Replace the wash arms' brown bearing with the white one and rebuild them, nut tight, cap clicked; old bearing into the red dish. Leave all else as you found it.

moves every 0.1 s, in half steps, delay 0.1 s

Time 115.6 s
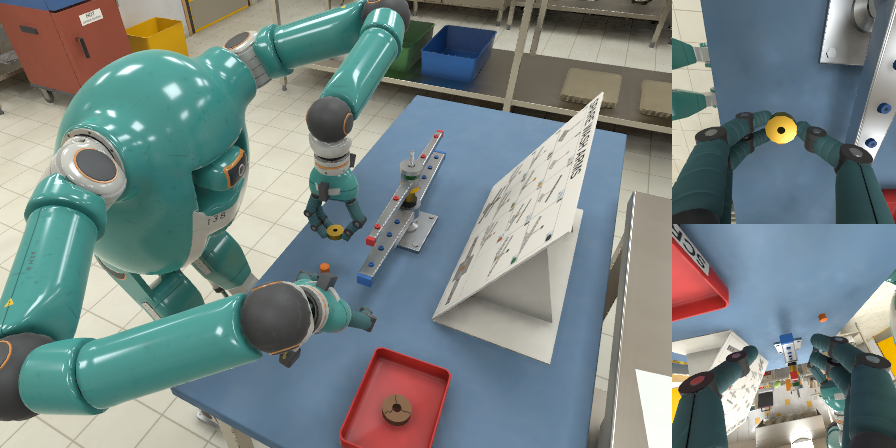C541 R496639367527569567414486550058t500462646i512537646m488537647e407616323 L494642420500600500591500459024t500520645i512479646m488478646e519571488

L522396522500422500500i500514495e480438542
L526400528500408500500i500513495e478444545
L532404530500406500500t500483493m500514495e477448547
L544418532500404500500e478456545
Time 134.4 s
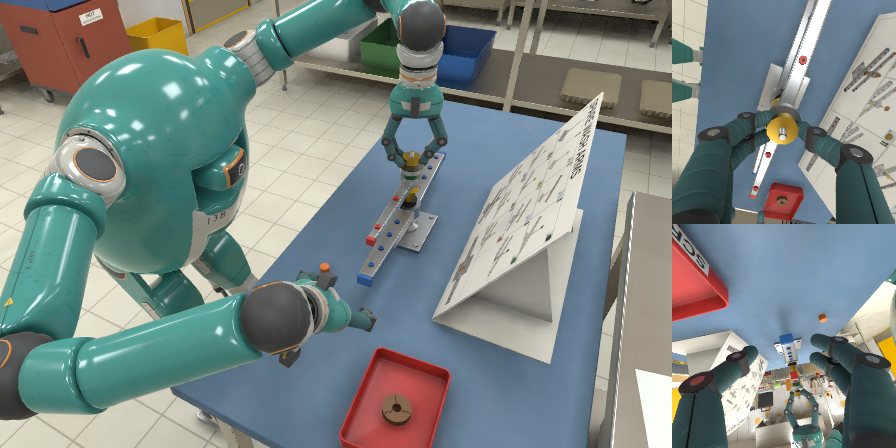C541 R496639367527569567414486550058t500462646i512537646m488537647e407616323 L530623437499600500591500459023t500520645i512481646m488479646e521569510

L499500498502618499500t500484494i500514495m500514496
L499500498500620500500t500485494m500513496
L499500498500620500500t500486495i500513496e506514498
L499500498500620500500i500512496
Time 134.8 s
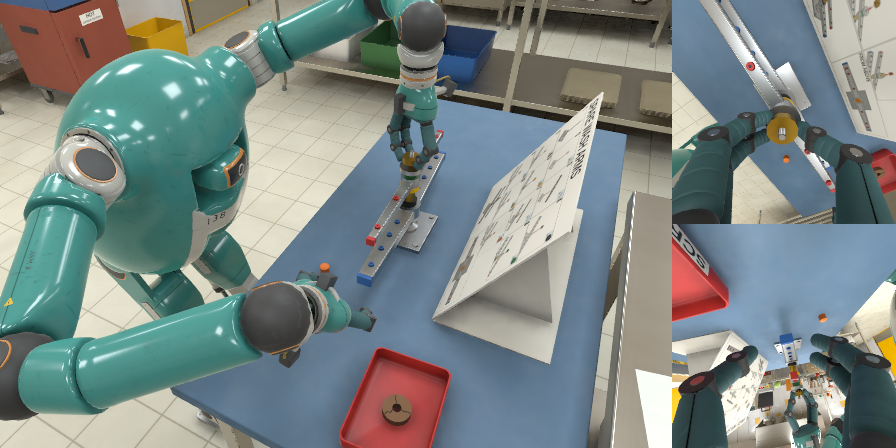C541 R496639367527569567414486550058t500462646i512537646m488537647e407616323 L530623437500600500526500404023t500520645i512481646m488479646e523573510

L499500498500618500500t500487495m500513496
L500500500500618500500m500512496
L500500500500620500500e504510499
L500500500500620500500
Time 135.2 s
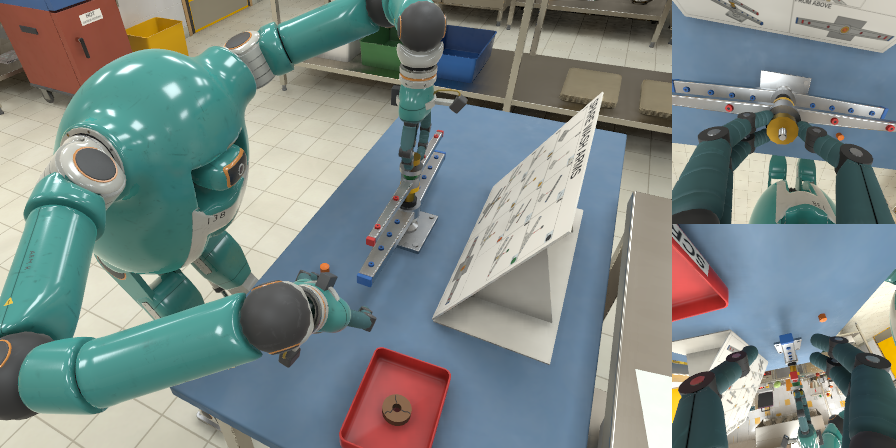C541 R496639367527569567414486550058t500462646i512537646m488537647e407616323 L529623437499600500442500418024t500521645i512481646m488479646e524576509

L500500500500620500500
L500500500500618500500
L500500500500618500500
L500500500500620500500e503510501
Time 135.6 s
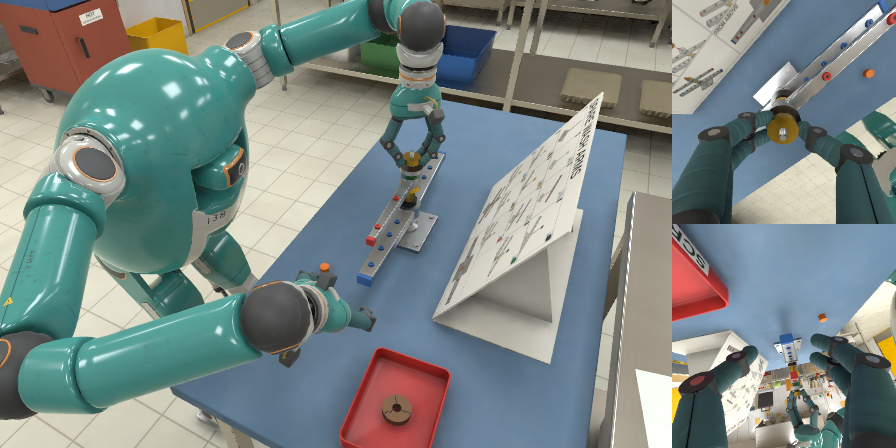C541 R496639367527569567414486550058t500462646i512537646m488537647e407616323 L529623437499600500400499493024t500521645i512481646m488479646e525580509

L500500500502620499500
L500500500502620499500
L502500499500618500500
L502500499500610500500
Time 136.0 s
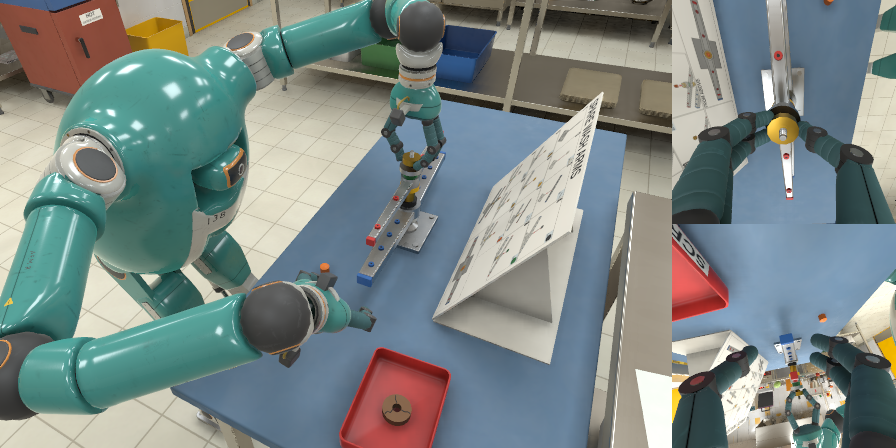C541 R496639367527569567414486550058t500462646i512537646m488537647e407616323 L529623437500600500432500573024t500521645i512481646m488480646e526583508

L500500500500570500500e501502502
L500500500500526500500
hold
hold
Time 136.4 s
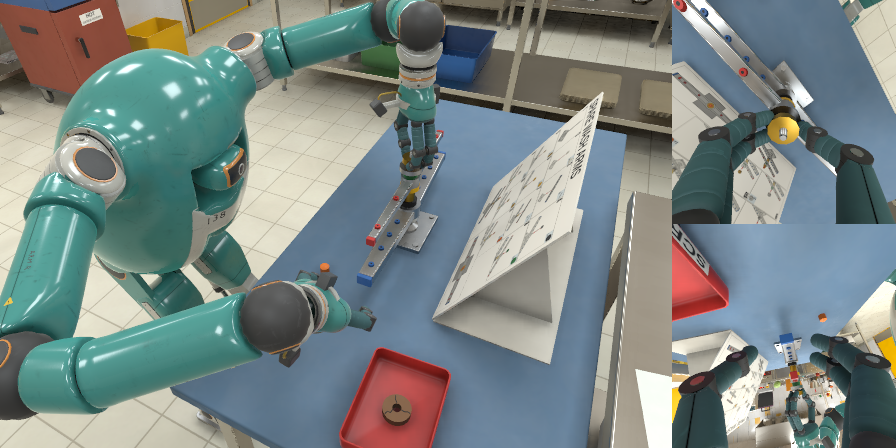C541 R496639367527569567414486550058t500462646i512537646m488537647e407616323 L530623437500600500467500594024t500521645i512481646m488480646e526583509

Lt500489496i500508497m500509497
L500500500500498500500t500496499i500503499m500503499
L500500500500494500500t500501500i500499500m500499500
L500500500500482500500t500502500i500498500m500498500
L500500500500442500500t500503500i500497500m500497500
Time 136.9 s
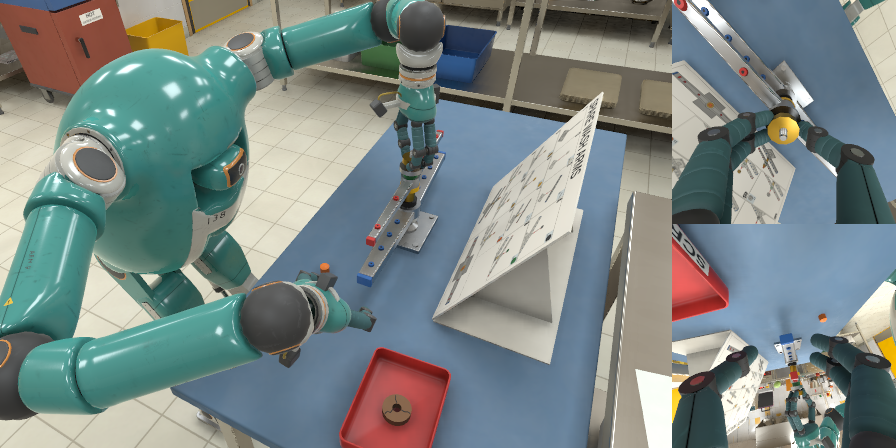C541 R496639367527569567414486550058t500462646i512537646m488537647e407616323 L530623437500600500464500593026t500523645i512480646m488478646e526583509

L499500498500402500500t500503500i500496500m500497500
L499500498500384500500
L499500498498382501500m500499500e495484504
L500500500498382501500i500498500m500499500
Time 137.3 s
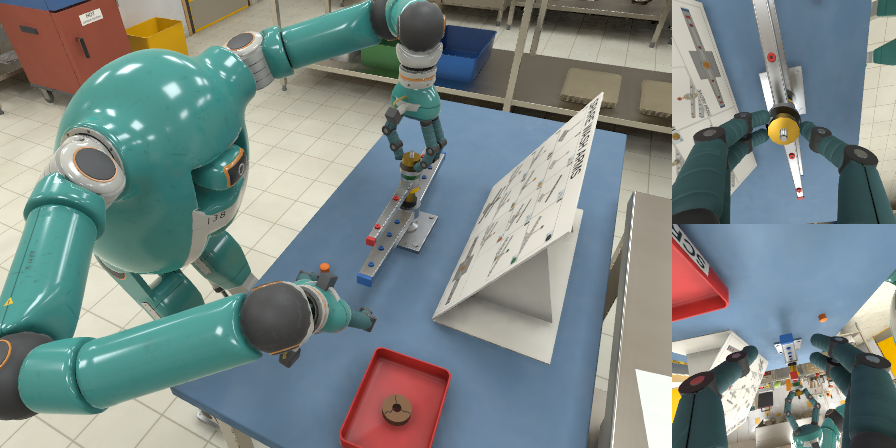C541 R496639367527569567414486550058t500462646i512537646m488537647e407615323 L529623437500600500407500537033t500526645i512476646m488475646e525581509

L500498500500380500500t500501500i500498500
L500502500500380500500i500498500m500499500
L499500498497380499500m500499500e494482502
L500500500497380499500
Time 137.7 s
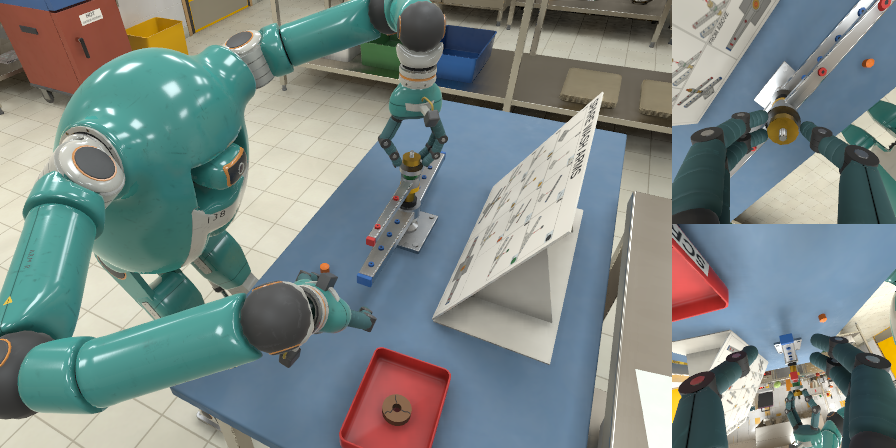C541 R496639367527569567414486550058t500462646i512537646m488537647e407616323 L529623437500600500408500461035t500527645i512474646m488475646e524578509

L502498499500382500500
L502498499498382501500
L502500499498380501500e492478502
L502500499500380500500
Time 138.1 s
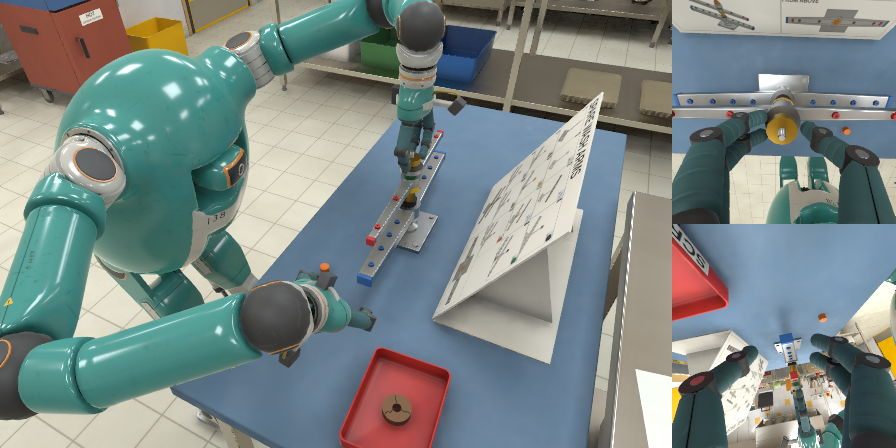C541 R496639367527569567414486550058t500462646i512537646m488537647e407616323 L530623436500600500471500404036t500527645i512474647m488474646e523574510

L500500500500380500500
L500502500498382501500
L502500499497382499500
L503500501500380500500e491480499
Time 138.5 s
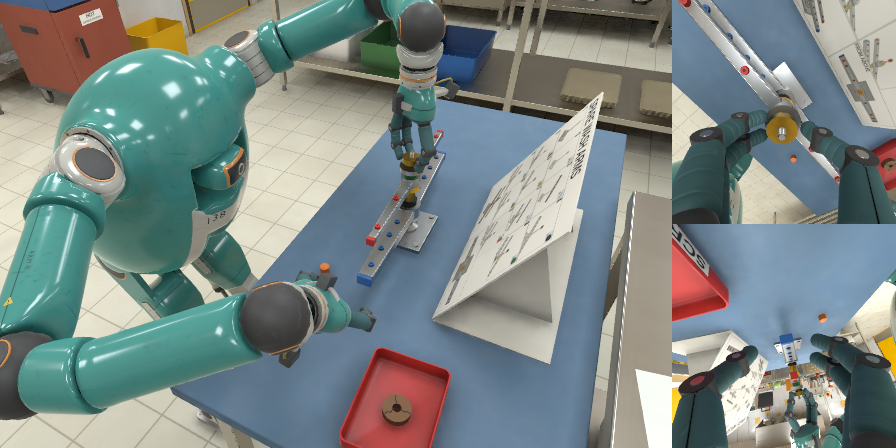C541 R496639367527569567414486550058t500462646i512537646m488537647e407616323 L530623436500600500556500417036t500527645i512474647m488474646e522571510

L501498502500380500500
L500498500498380501500
L498500501498382501500
L499500503498380501500e490478501
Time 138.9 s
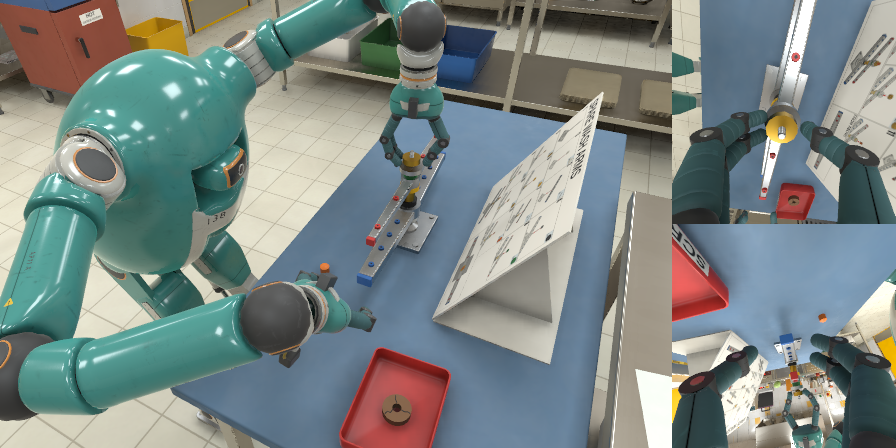C541 R496639367527569567414486550058t500462646i512537646m488537647e407616323 L530623436500600500600500492036t500527645i512474647m488474646e520568510

L501500502500380500500
L498498501500382500500
L498500501498382501500
L498500501498380501500
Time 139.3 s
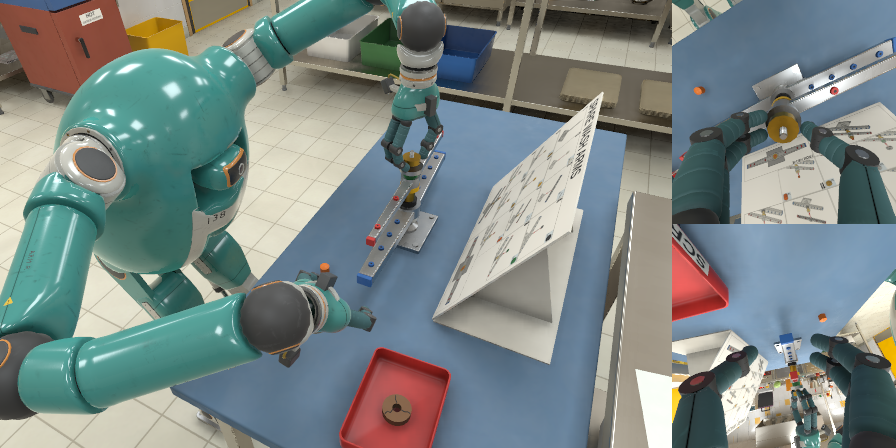C541 R496639367527569567414486550058t500462646i512537646m488537647e407616323 L529623437500600500561500579036t500527645i512474647m488474646e518563510

L500500500500388500500e487478498
L500500500500430500500
hold
L500500500500496500500
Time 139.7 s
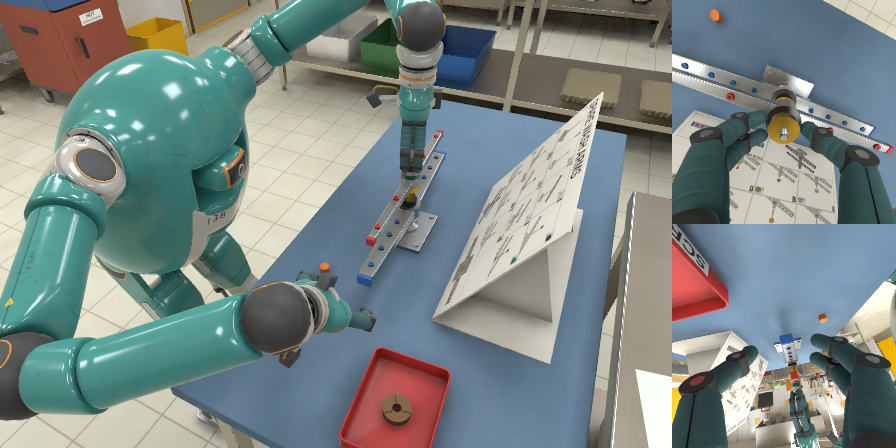C541 R496639367527569567414486550058t500462646i512537646m488537647e407616323 L529623437500600500512500599036t500527645i512474647m488474646e516560510

hold
hold
L500500500500504500500t500496500i500504500m500503500
L500500500500506500500t500495500i500505500m500504500
L501500502500510500500
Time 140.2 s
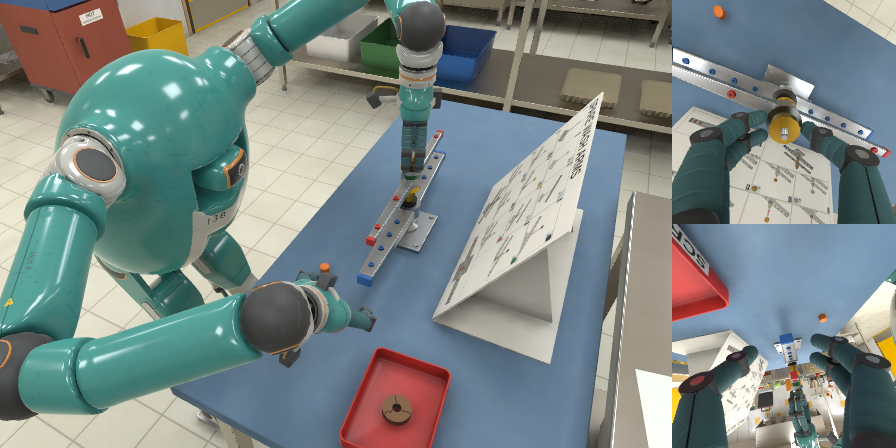C541 R496639367527569567414486550058t500462646i512537646m488537647e407616323 L529623437500600500514500599031t500525645i512476647m488476646e516560510

L500500500500520500500t500501500i500505500m500504500
L500500500500558500500t500499500i500501500m500499501
L502500499500596500500t500489497i500507498m500506499
L502502499502614499500t500480493i500513495m500513496
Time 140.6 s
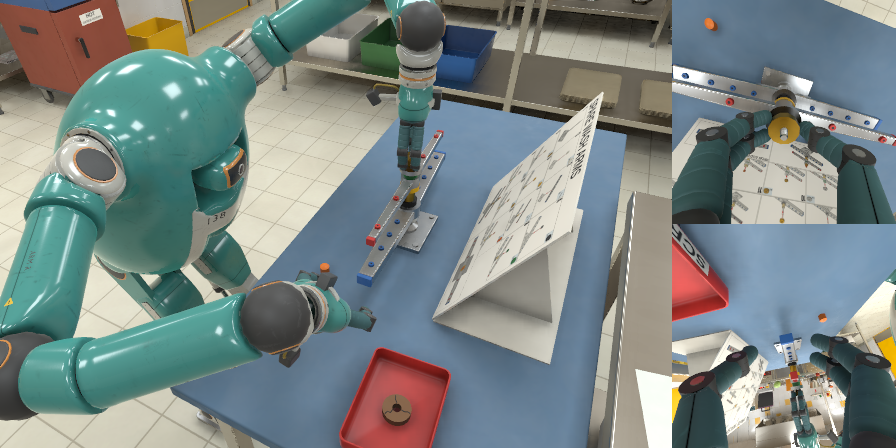C541 R496639367527569567414486550058t500462646i512537646m488537647e407616323 L529623437500600500553500585027t500523645i512480646m488478646e518563510

L501500497502618499500t500474489i500518493m500518493e508516499
L501500497500620500500t500478491i500516494m500516494
L501500496500620500500t500479492
L501500496500618500500t500481492i500514495m500515495
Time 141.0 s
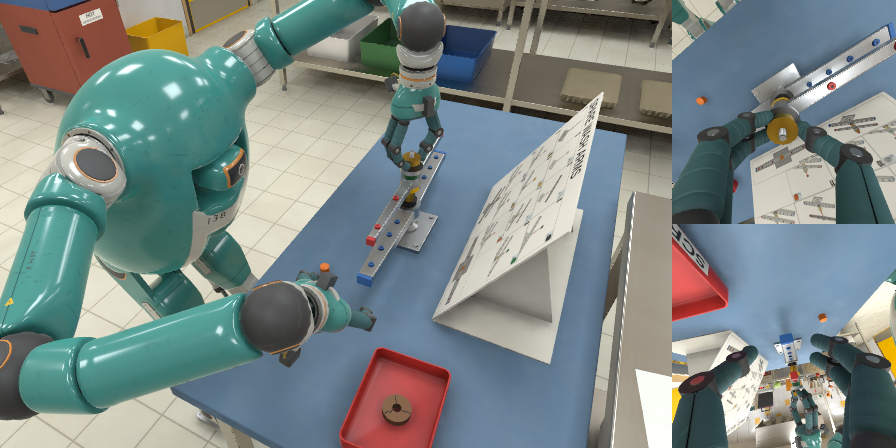C541 R496639367527569567414486550058t500462646i512537646m488537647e407616323 L530623437500600500599500513023t500520645i512481646m488479646e520567510

L501500496502618499500t500483493i500513496m500514496e506512498
L501500496502620499500i500512496m500513496
L499500496500620500500t500484494
L499500498500620500500t500485494i500512496m500513496
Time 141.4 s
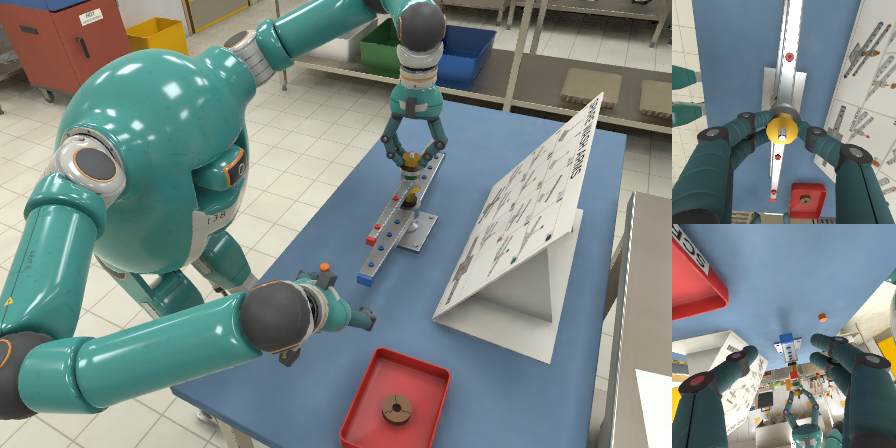C541 R496639367527569567414486550058t500462646i512537646m488537647e407616323 L530623437500600500573500432024t500520645i512481646m488479646e522571510

L499500498500620500500t500485495
L497500499502620499500t500486495i500511497m500512496e505512496
L497500499502618499500
L497500499500618500500
